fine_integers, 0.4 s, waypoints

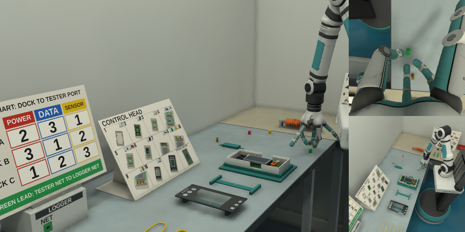R 253 -263 44, 0 0 -100, 48 -87 0, 30, tips 0 -23 147, 113 -37 129, 13 18 146, -14 18 146, -112 -37 129. Base. Camera 243 1524 616, 33 -91 -25, -94 -34 -3
25315,-26305,4398,30399,7860,19,2996,0,-2322,14652,11294,-3695,12901,1346,1846,14603,-1359,1840,14620,-11241,-3657,12923,0,0,0

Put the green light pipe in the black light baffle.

25747,-25823,3727,30401,7860,19,2272,0,-1822,14652,11350,-3681,12837,1146,1546,14603,-1059,1540,14620,-11276,-3648,12889,0,-5,1
